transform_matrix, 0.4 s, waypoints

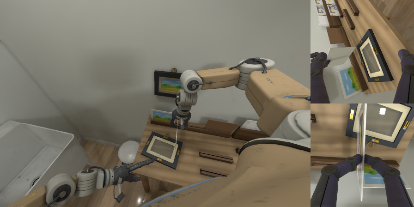R 341 -349 200, 8 -2 -100, 66 75 4, 0, tips 0 -7 145, 0 6 146. L 256 -90 147, -18 -85 -49, 1 50 -87, 126, tips 0 75 146, 0 -74 147. Base. Head -31 43. Camera 86 -45 741, 62 -38 -69, -52 -85 0
right matrix: -0.747 0.660 0.079 0.341 0.661 0.751 -0.019 -0.349 -0.072 0.038 -0.997 0.200; gripper: 0.000; thumb: 0.000 -0.007 0.145; index: 0.000 0.006 0.146
left matrix: -0.984 0.007 -0.178 0.256 0.158 0.500 -0.852 -0.090 0.084 -0.866 -0.493 0.147; gripper: 0.126; thumb: 0.000 0.075 0.146; index: 0.000 -0.074 0.147
base: 0.000 0.000 0.000
head: -0.549 0.759

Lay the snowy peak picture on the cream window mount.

right matrix: -0.996 0.090 -0.018 0.336 0.090 0.996 0.022 -0.294 0.020 0.021 -1.000 0.194; thumb: 0.000 0.012 0.135; index: 0.000 -0.022 0.129
left matrix: -0.984 0.007 -0.178 0.256 0.158 0.500 -0.852 -0.090 0.083 -0.866 -0.493 0.147
head: -0.547 0.760
